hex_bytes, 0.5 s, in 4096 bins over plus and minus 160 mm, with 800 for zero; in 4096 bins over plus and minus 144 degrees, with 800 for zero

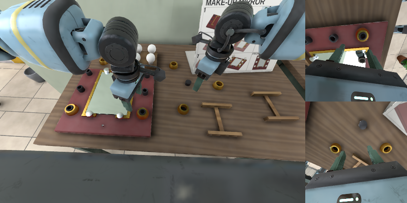R 190 343 300, -1 100 0, 68 1 74, 67. L -66 342 220, -1 100 0, -37 0 -93, 67. Base. Camera 1233, 0 85 52, 100 0 0

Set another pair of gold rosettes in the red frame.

5BFD989858057FE884653EED50E8BF8017FE740649800800800
